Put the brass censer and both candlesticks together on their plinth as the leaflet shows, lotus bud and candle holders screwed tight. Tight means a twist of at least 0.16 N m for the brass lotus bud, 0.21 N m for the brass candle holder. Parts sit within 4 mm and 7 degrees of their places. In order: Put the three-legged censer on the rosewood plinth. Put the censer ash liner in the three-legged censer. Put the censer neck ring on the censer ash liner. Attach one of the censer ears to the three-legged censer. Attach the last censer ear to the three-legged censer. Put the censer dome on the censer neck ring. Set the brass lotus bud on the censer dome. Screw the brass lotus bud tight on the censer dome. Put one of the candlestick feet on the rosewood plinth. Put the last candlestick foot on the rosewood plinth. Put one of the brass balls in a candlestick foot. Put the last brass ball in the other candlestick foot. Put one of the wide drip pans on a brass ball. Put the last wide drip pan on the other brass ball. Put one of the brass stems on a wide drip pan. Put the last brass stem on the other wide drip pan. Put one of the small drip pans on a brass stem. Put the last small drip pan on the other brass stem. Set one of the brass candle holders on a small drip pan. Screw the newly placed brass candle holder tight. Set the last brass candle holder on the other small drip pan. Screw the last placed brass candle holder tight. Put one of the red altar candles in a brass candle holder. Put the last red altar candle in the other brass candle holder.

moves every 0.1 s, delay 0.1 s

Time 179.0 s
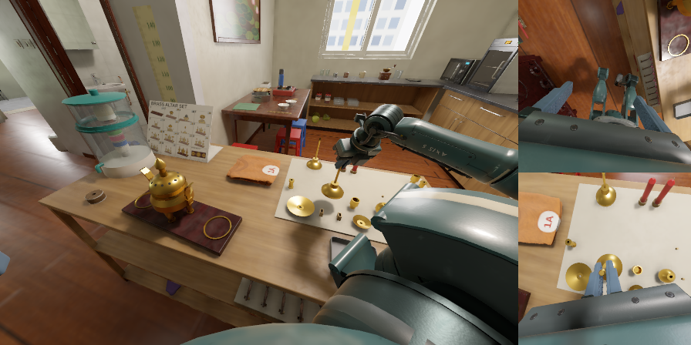C536 R565583373495588547599500510008e617546291 L427544261500600501580499560110e379523213 E463536

R444502479
R443502479
R443503478
R444503478
R444503479
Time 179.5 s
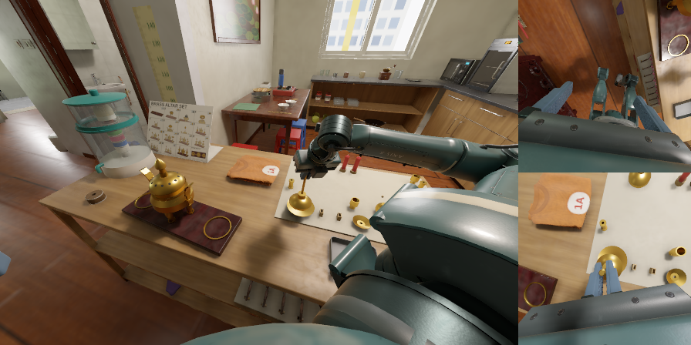C536 R533586361495588548599500511008e608544311 L427545261500600501580499560110e379523213 E463536

R443502479
R443502479
R444502479500499500500e440492539
R444502479
R443502479
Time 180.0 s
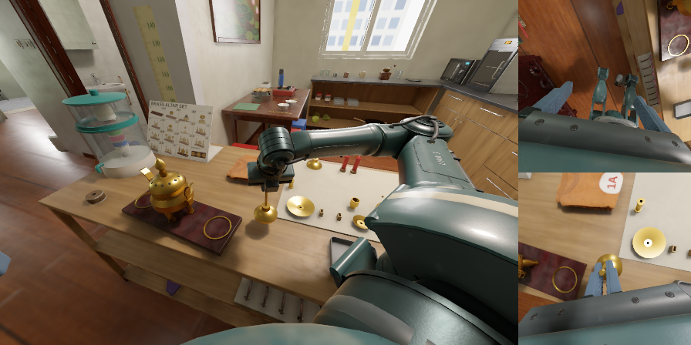C536 R502588349494588547599500512008e579540336 L427544261500600501580499560110e379523213 E463536

R443503478
R445502479
R450501480e441499505
R463501485e456498500
R477501491e474500499
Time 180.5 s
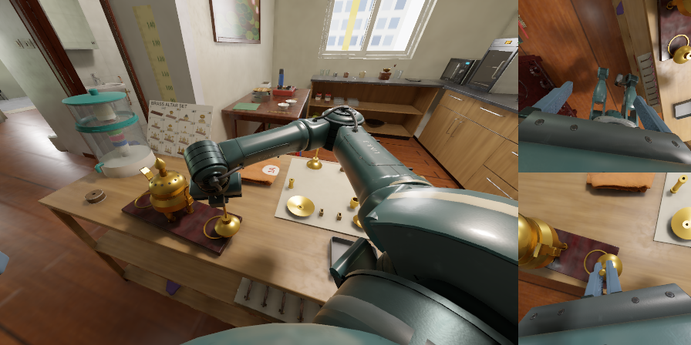C536 R472589337494588547599500512008e543539345 L427544261500600501580499560110e379523213 E463536

R490500496e489498499
R497499499e498498500
R500498500
hold
R501500501
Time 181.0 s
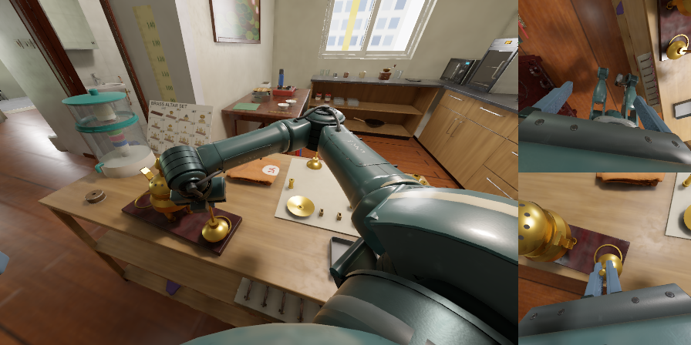C536 R465590335494588547599501512008e535539345 L427544261500600501580499560110e379523213 E463536

R500501506
R499502512
R499504515
R498505516
R499506510
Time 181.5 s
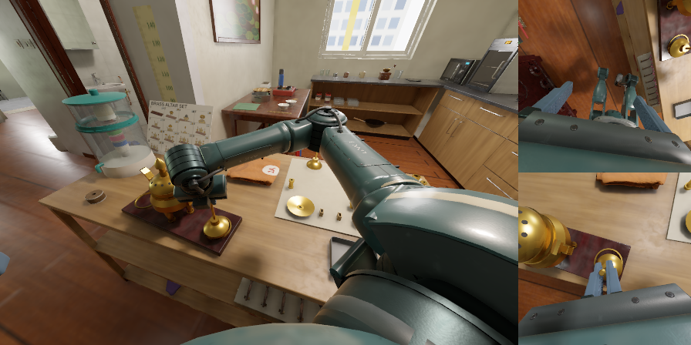C536 R465591339494588547599501512008e537540345 L427544261500600501580499560110e379523213 E463536

R500506504
R500505500
R500504499
R500504499
R500504499
